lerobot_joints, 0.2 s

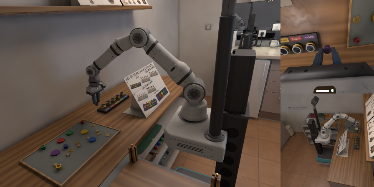R joints -12 39 86 -2 48 17, 680 121 115, 12 0 -99, 7 100 0, 24. Torso joints 484. Base. Camera -135 900 625, 47 -79 -40, -87 -48 -8
{"j1.pos": -11.6, "j2.pos": 39.2, "j3.pos": 86.2, "j4.pos": -2.1, "j5.pos": 48.0, "j6.pos": 16.7, "grip.pos": 21, "t1.pos": 484.1, "forward.pos": 0.0, "left.pos": 0.0, "turn_left.pos": 0.0}

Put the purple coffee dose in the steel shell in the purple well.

{"j1.pos": -6.9, "j2.pos": 40.1, "j3.pos": 85.1, "j4.pos": -1.7, "j5.pos": 48.1, "j6.pos": 14.2, "grip.pos": 17, "t1.pos": 484.1, "forward.pos": 0.0, "left.pos": 0.0, "turn_left.pos": 0.0}
